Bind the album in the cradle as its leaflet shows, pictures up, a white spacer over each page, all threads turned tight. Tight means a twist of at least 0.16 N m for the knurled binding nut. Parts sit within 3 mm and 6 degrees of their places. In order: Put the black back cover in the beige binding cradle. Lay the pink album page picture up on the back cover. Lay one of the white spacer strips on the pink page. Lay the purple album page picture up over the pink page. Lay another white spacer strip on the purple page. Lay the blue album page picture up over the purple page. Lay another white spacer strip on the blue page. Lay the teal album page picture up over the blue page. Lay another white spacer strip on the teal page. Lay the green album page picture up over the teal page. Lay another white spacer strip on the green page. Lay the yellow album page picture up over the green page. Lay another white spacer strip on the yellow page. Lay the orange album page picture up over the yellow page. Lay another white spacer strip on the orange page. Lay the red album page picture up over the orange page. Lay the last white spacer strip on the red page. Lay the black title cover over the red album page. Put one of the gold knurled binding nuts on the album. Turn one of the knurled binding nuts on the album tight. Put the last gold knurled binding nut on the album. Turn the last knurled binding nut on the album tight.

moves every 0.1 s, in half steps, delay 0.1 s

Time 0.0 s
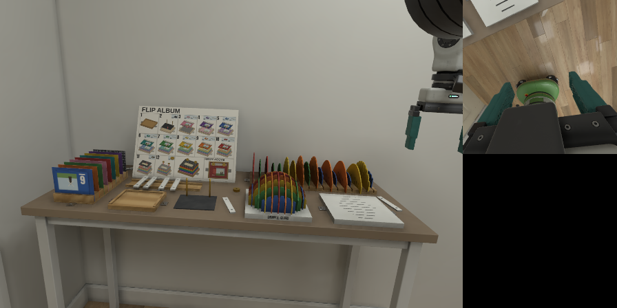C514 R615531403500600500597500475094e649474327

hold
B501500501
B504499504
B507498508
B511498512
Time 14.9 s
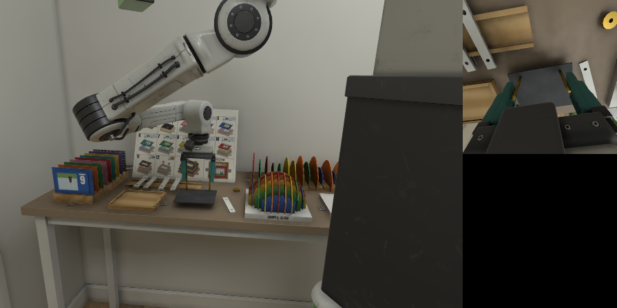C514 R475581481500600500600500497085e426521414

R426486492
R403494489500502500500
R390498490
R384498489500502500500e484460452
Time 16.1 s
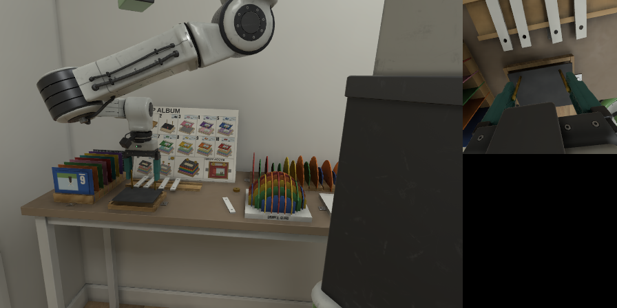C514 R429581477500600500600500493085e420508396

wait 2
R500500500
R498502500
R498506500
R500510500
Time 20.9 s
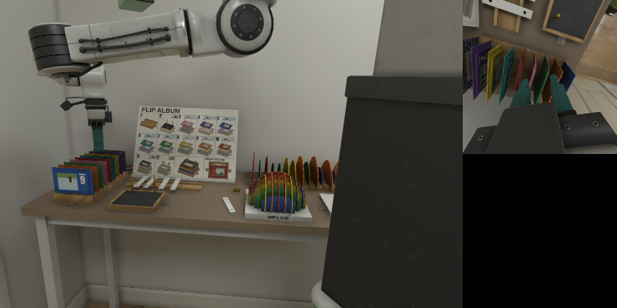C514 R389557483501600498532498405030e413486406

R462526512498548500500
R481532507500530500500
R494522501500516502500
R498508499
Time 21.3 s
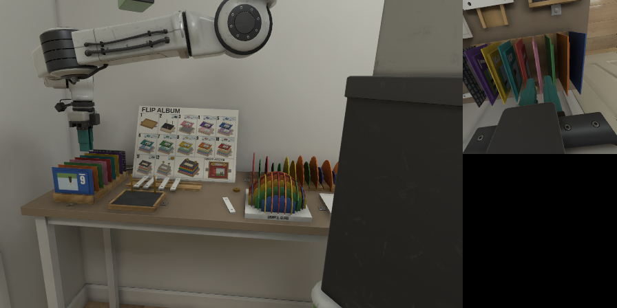C514 R380561485501600497496497400015e413488413

hold
hold
R502524500
R500546500
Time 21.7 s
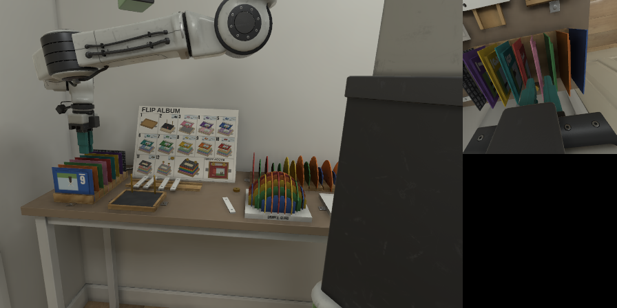C514 R379562485500600497494497400015e413488413

R500556502
R500548500e505520511
R502538500
R502526500
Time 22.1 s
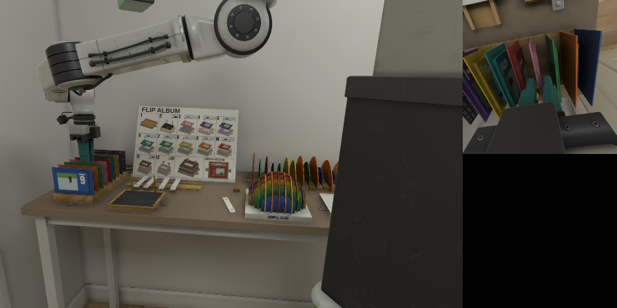C514 R379572485500600497494497400015e414493415

R500514500
R500504500
hold
R502500500500500500484
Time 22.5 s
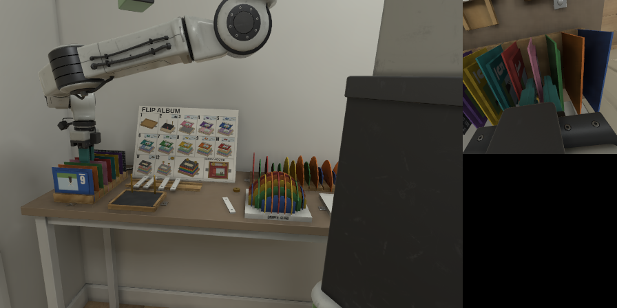C514 R379576485499600497494497400015e415495415

hold
hold
R500498500
hold
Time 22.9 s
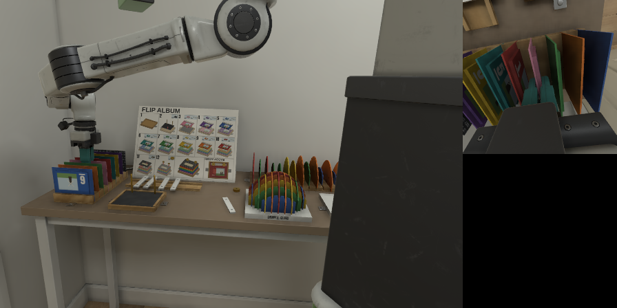C514 R379576485499600497494497400008e415495415

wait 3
R500498500502500500500
R500496500
R500490500
R500478502
R500458502
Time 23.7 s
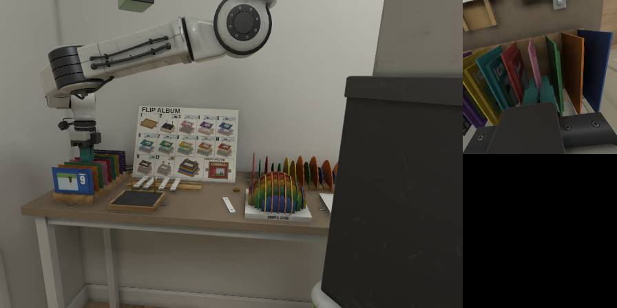C514 R379576485499600497493497400007e415495415

R500444500
R502442500
R506436499502498500500
R513422495508492498500e494462460
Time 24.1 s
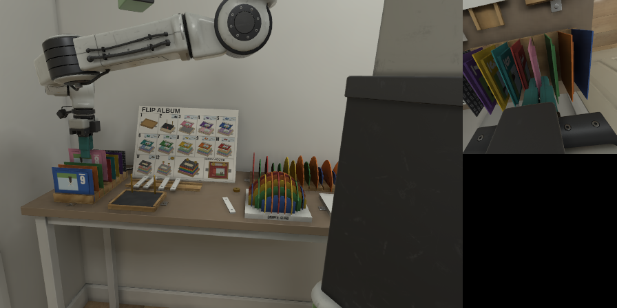C514 R379566485499600498493498400007e414490413

R523414492518482498500e495464439
R528420489527460493500e502480417
R534438487533442490500
R536454487535432483500
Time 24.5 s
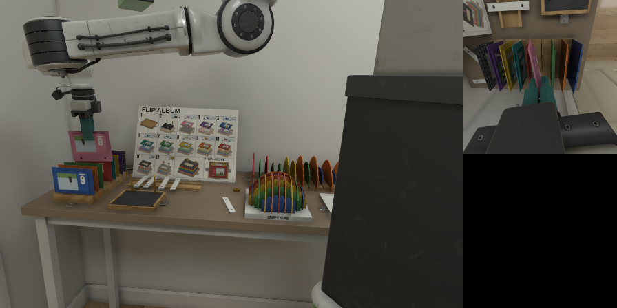C514 R384548483501599513514512402007e413484402

R536464487534432479500
R537474485533432475500e529540419
R537478485532434471500e534542422
R539484482531436468500
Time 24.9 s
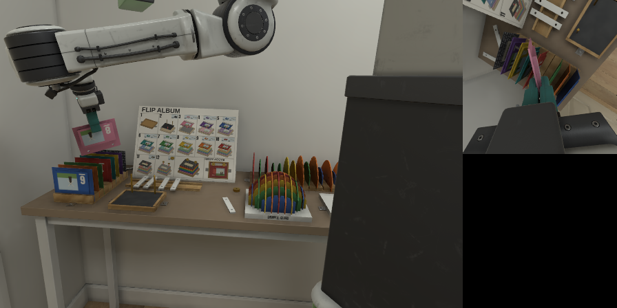C514 R392541481502593537561528426007e418490383

R539490482530438464500
R539494482529438460500
R538496480531440457500e562568441
R540500480530444454500e569570446
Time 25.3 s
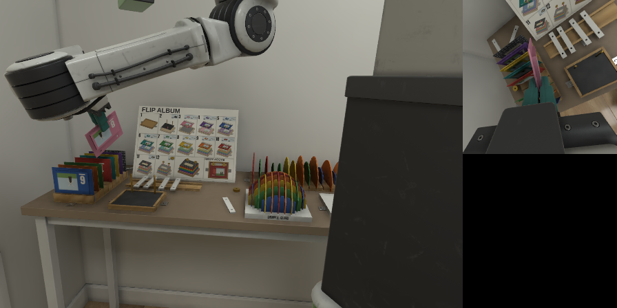C514 R400539477504581558593519467007e427503369

R540502478529448450500e575576455
R540508480528450446500e582580463
R540512478529452443500e589582470
R540514478529456441500e597580476
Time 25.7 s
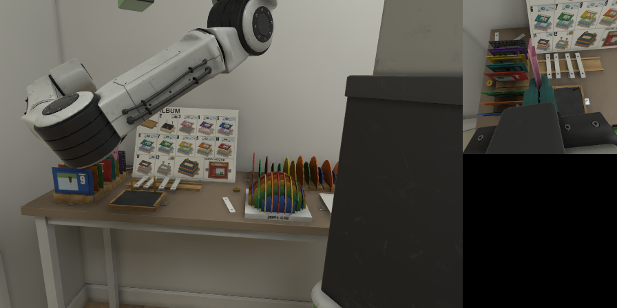C514 R408540472505565576599486506007e443518359

R539518476528460438500e604580487
R541526475527464436500e608576496
R539532476527468434500e610570504
R539538476526470432500e608562512
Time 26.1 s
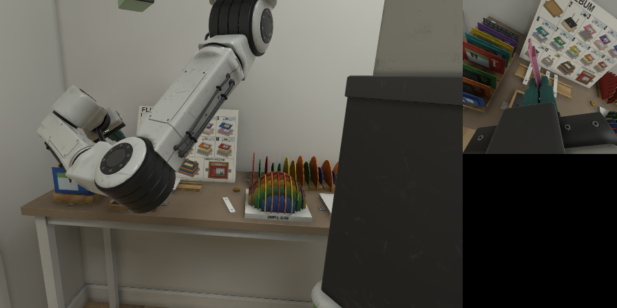C514 R417545467506545589577441525007e465535356

R537546474526474430500
R535558475526478430500
R534568477524484430500
R529574483520488437500
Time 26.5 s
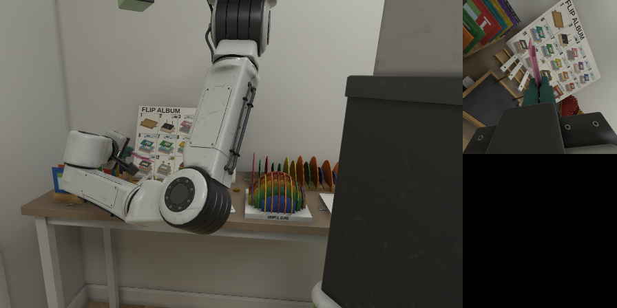C514 R424555462506524597533408520007e488547360

R519574487514492449500
R511562493509496469500
R503546497502498485500
R502524500499500494500
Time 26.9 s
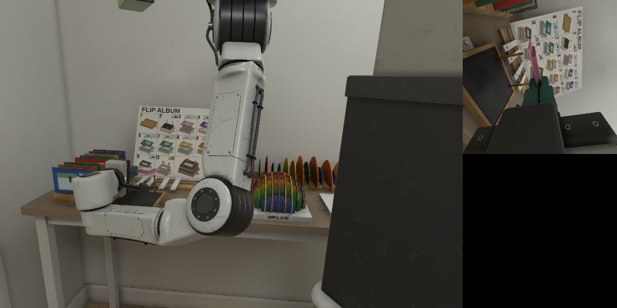C514 R428569460506512599502401512007e498552365

hold
hold
R500500500
hold
R500502500
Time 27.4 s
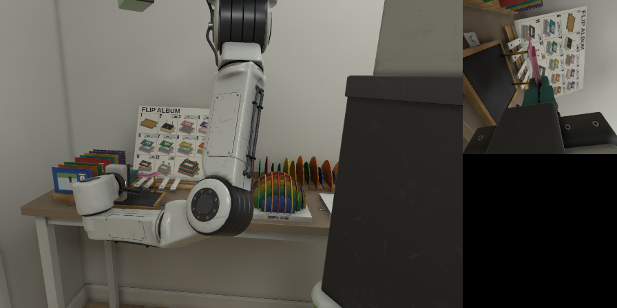C514 R428571460506512599501401512007e498552366

R500504500
R500506500
R500510500
R500512500
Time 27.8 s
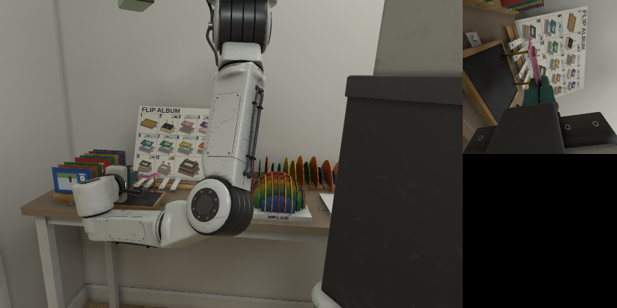C514 R428572460506512599501401512007e498552366

R500510500
R500510500
R500512500
R500512502
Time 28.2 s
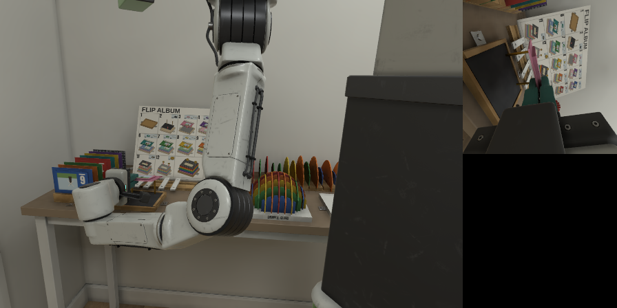C514 R428574460506512599501401512007e498553367

R500510502
R502510500
R502512500
R500512500
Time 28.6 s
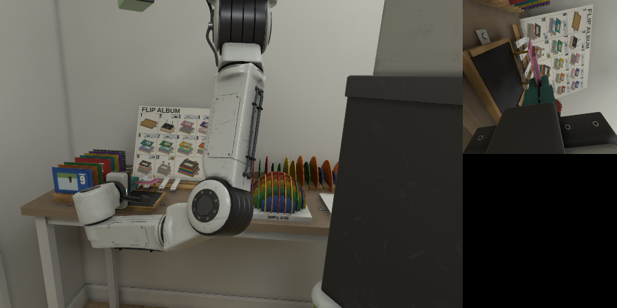C514 R428577460506512599501401512007e498553368

R500512500
R500510500
R500512500
R500512500
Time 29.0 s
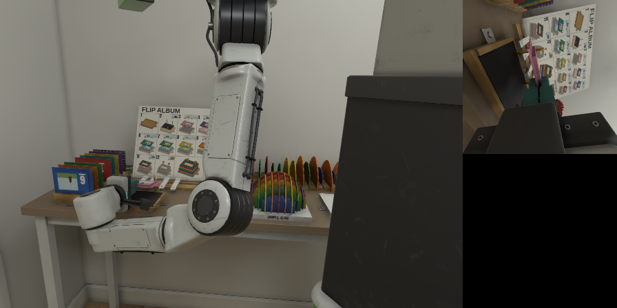C514 R428579460506512599501401512007e498554369

R500512500
R500510500
R500510500
R500510500
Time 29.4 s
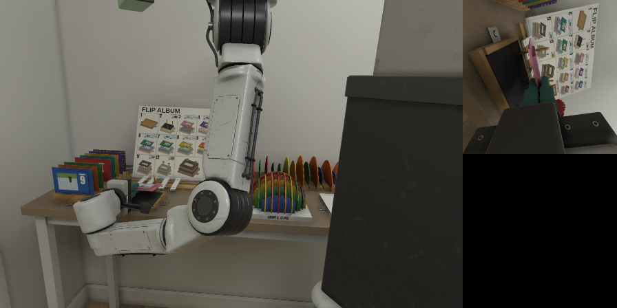C514 R428582460506512599501401512007e497554370

R500512500
R500512500
R500512500
R500510500
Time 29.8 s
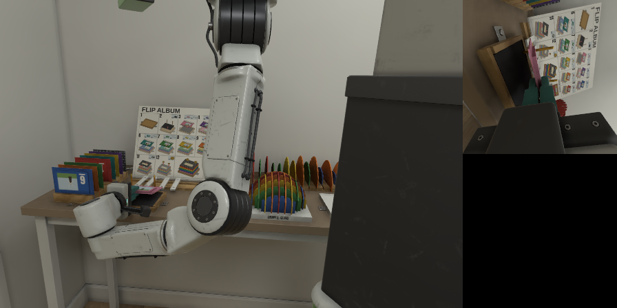C514 R428585460506512599501401512007e497555371

R500510500
R500512500
R500512500
R500512500
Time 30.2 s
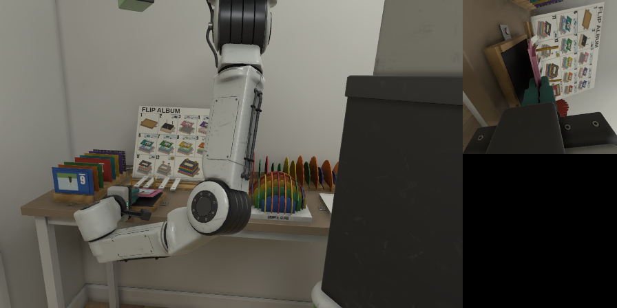C514 R428587460506512599501401512007e497555372

R500512500
R502510500
hold
R500500500
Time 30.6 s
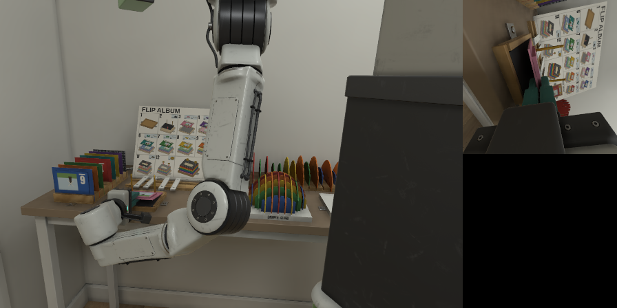C514 R428589460506512599501401512007e497555373

hold
hold
R500500500500500500510
R500500500500500500505
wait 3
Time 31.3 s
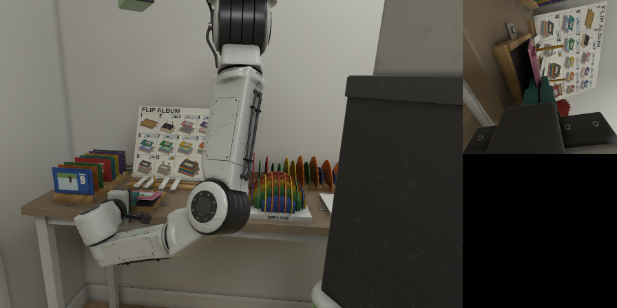C514 R428589460507512599501401512007e497556373

hold
hold
R501498494
R499498486
R498500474
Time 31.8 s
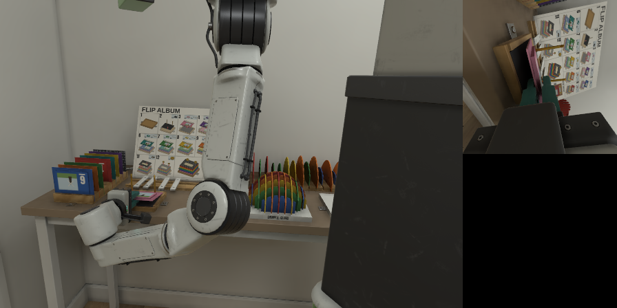C514 R428589460507512599501401512012e497555373

R498500466
R496500460
R497500462
R498500476
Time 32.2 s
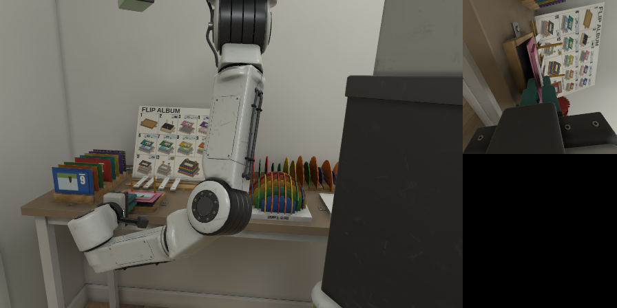C514 R427589453506512599501401512012e497554370

hold
hold
R501484504500500502514
R501470512500502508500
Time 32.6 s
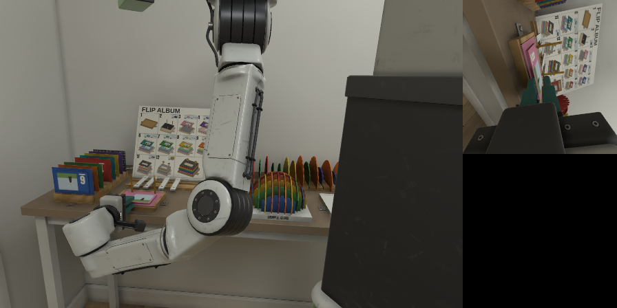C514 R427589450506512599501401512012e498554369

R502462534491504523500e496492484
R502460557480506538500
R507464579469512549500
R509468588458516554500
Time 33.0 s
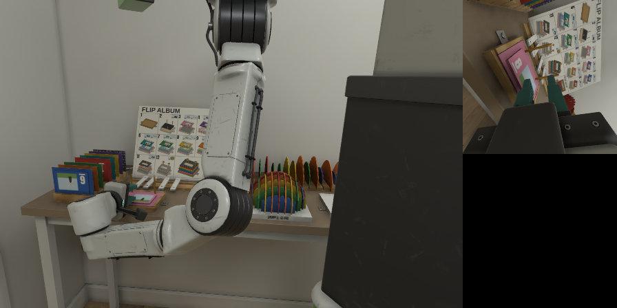C514 R427582457507520598516403519026e497552366

R514472591452522555500
R515476587451524553500e386466495
R516480583452528549500e383474525
R516484574453530544500e383478552
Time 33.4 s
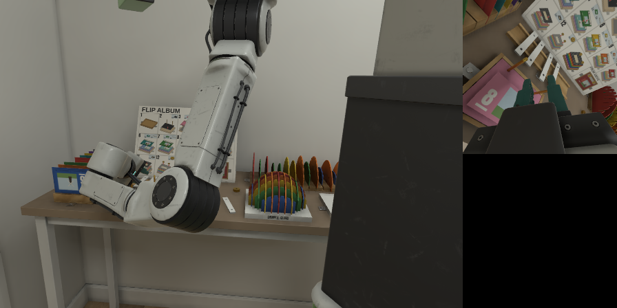C514 R430577475507553585554427541026e479547363

R516488566454532538500e395486575
R516492556455532534500e400484587
R517496553456534531500
R518500549453538528500
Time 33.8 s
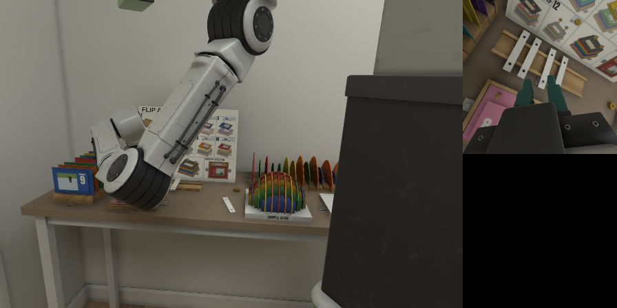C514 R433574490505579561581461544026e457543377

R522504548450542525500
R524512546450546523500
R524524539449548519500
R521540528453544512500
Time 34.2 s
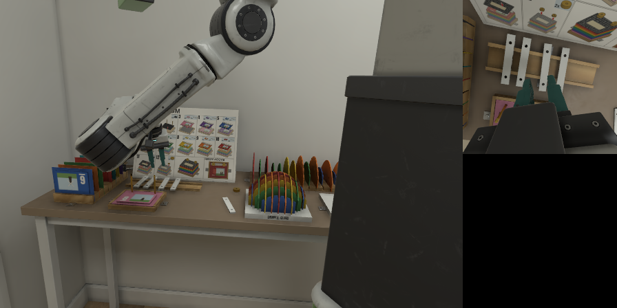C514 R437575499502596529596490525026e434531401

R515550517463534507500
R508550508478520503500
R505538503490510502500
R502520500496504501500
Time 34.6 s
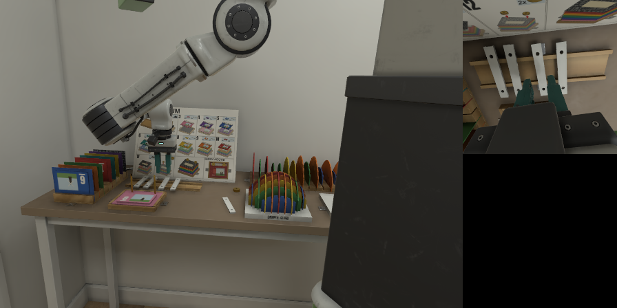C514 R440584504500600503600500503026e429524421

hold
R500500498
hold
hold
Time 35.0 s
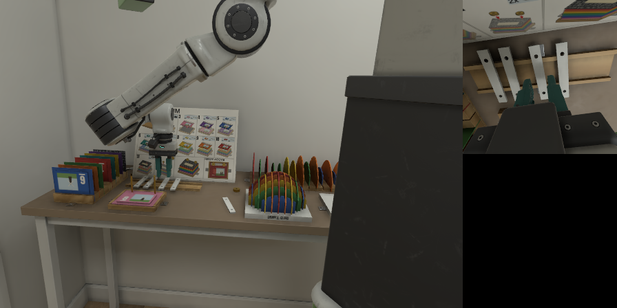C514 R441587504500600500600500500026e430525422

R502516500
R502536500
R502540500
R500528502e504504501
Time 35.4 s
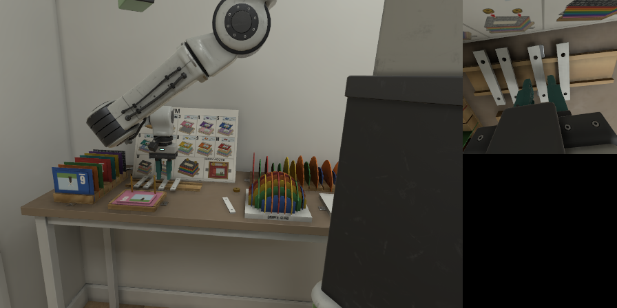C514 R441591504500600500600500500026e431526422

R500514500
hold
hold
R500498500500500500484
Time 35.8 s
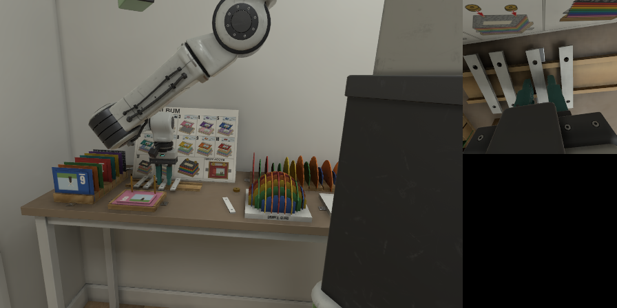C514 R441595504500600500600500500026e431527422

hold
hold
hold
hold
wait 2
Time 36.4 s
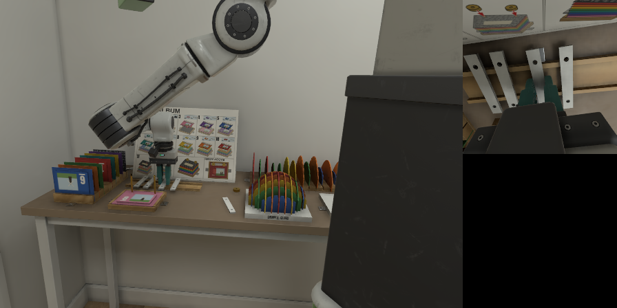C514 R441595504500600500600500500018e431527422

hold
R500494500500500500493
R500484500
R500474500
R500468500500502500500
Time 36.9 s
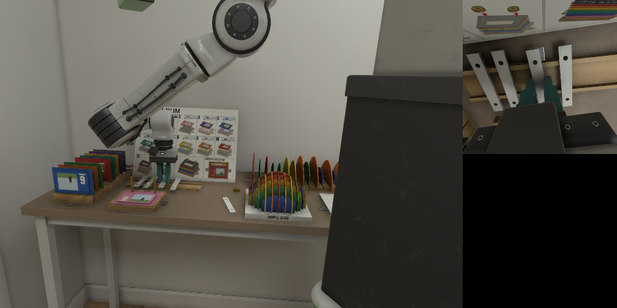C514 R441593504500600500600500500017e431526422

R499462496500510500500
R497460488500520500500
R491456473500536500500
R485452456500550500500
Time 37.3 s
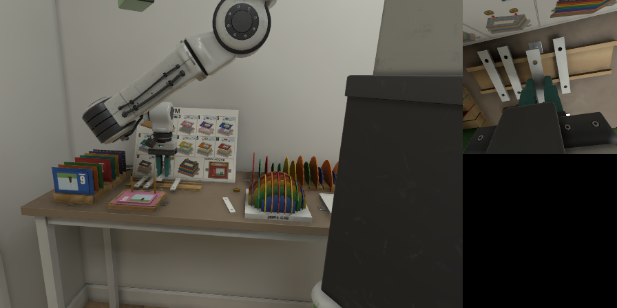C514 R440585502500600500599500490017e429523421

R479450441500564498500
R475452434500572498500e468448438
R474458436498574500500
R475462440498574500500
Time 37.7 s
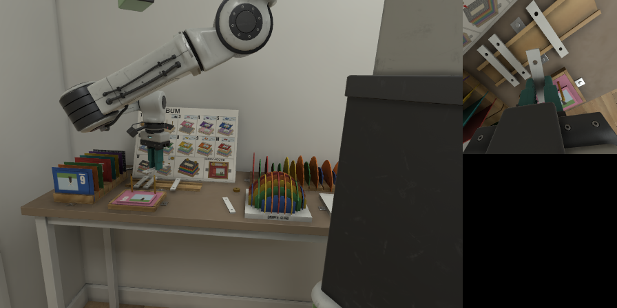C514 R436576492500600500588500452017e423515410

R477466450500576498500
R479470458500576498500
R482478467500576500500
R486488475500574500500
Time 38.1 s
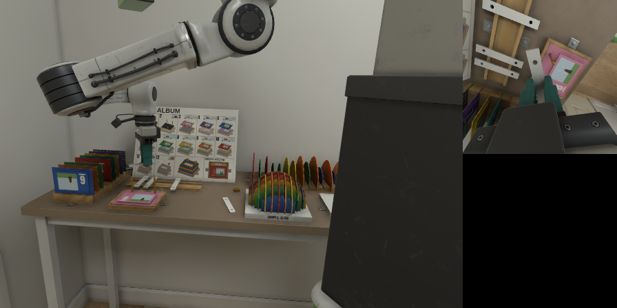C514 R431568480500600500544500410017e419505399

R488508486500566500500e493476489
R492526494500556500500e496488499
R498536499500540500500
R498534500500522500500
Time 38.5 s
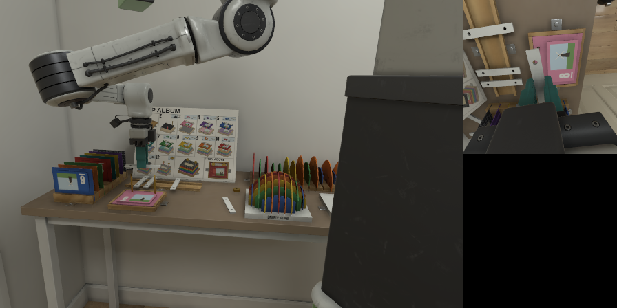C514 R429571477500600500500500400017e417500396

R500520500500510500500
R500508500
hold
hold
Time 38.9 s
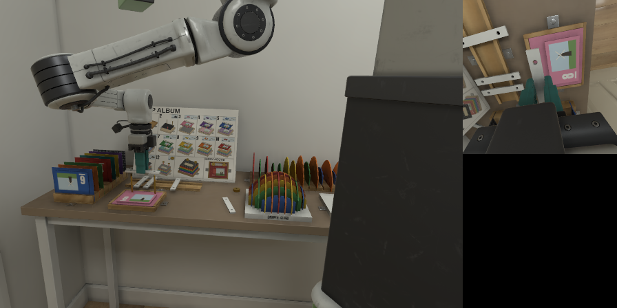C514 R429575477500600500493500400017e418502397

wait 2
R500504500
R500508500
R500510500
R500510500
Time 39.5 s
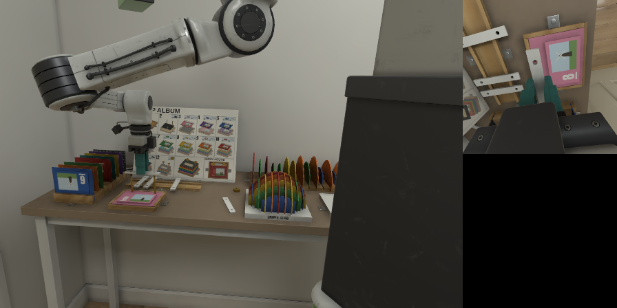C514 R429576477500600500494500400017e418502397

R500510500
R500510500
R500510500
R500512500
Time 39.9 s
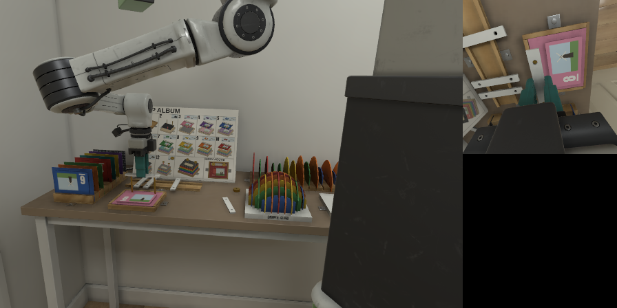C514 R429579477500600500493500400017e418503397

R502512500
R502512500
R500512500
R500512500
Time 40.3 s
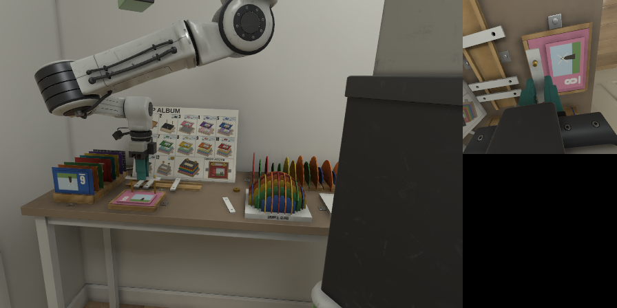C514 R429581477500600500493500400017e419505397

R500510500
R500510500
R500510500
R500512500
